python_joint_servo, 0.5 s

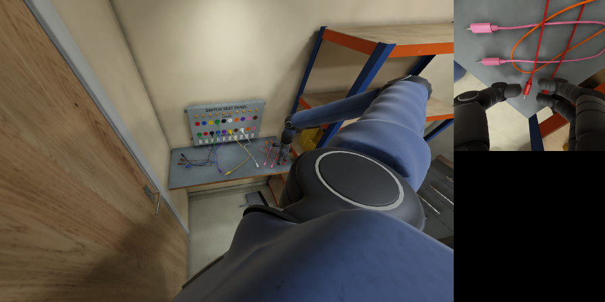R joints 85 95 -127 94 -50 -9 165, 351 -869 33, -4 -11 -99, 23 -97 10, 26, tips 0 -25 159, 15 23 160, -15 23 160. Torso joints 916. Base. Head -44 46. Camera 110 -68 912, 49 -48 -73, -70 -72 0
arm.servo_j([1.484, 1.661, -2.217, 1.638, -0.870, -0.158, 2.875])
arm.gripper.move(0.026)
arm.move_thumb(0.000, -0.025, 0.159)
arm.move_index(0.015, 0.023, 0.160)
arm.move_middle(-0.015, 0.023, 0.160)
torso.move(0.916)
base.move(0.000, 0.000, 0.000)
head.move(-0.772, 0.809)

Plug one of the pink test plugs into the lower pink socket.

arm.servo_j([1.451, 1.621, -2.246, 1.608, -0.810, -0.141, 2.891])
arm.move_index(0.015, 0.023, 0.161)
arm.move_middle(-0.015, 0.024, 0.160)
